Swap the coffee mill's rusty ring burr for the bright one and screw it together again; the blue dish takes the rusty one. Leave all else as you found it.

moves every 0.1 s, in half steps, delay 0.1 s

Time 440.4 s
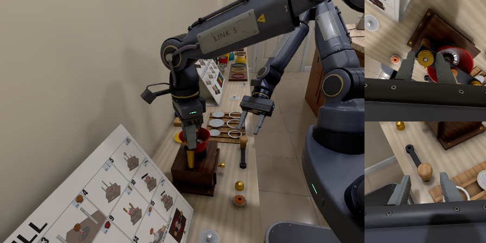C530 R549608406453564440421500562050e623512467 L498583361500600500464500593035e563498326

L501500499500388500500
L501500499500384500500e515504540
L501498499500384500500
L501498499500388500500
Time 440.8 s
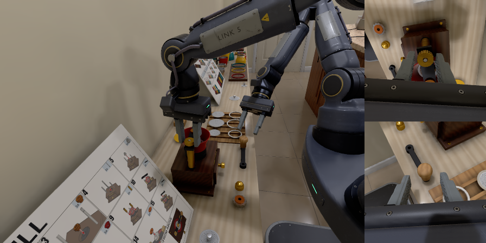C530 R550608406453564440421500562050e623512467 L498583361500600500407500538035e566498332

L501498499500388500500
L503500497500396500500
L503498497500430500500
hold
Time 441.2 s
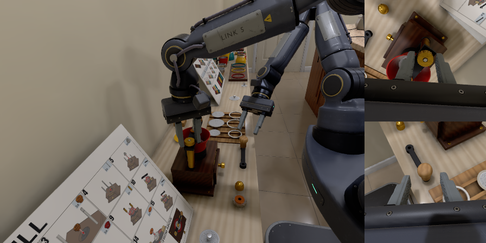C530 R550608406453564440421500562050e623512467 L498583361501600500407500464035e569499339

hold
L501500499501500501482
hold
hold
